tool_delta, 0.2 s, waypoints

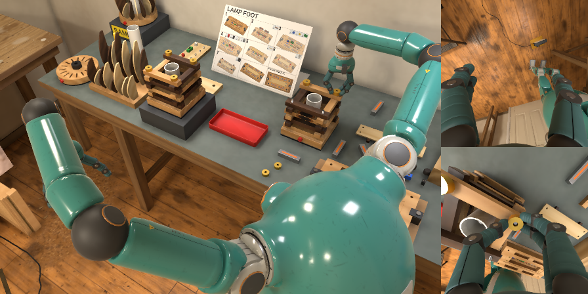R 377 928 1146, 0 100 -1, 100 0 0, 17, tips 0 -18 147, 12 17 148, -12 17 148. L -391 754 601, 0 100 1, 84 -1 54, 126, tips 0 75 145, 12 -74 147, -12 -74 147. Base. Camera 1112, -4 73 69, 100 5 0

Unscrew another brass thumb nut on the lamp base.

R500500501500500484484t500513493i500492495m500490494 L500500500 B500500500
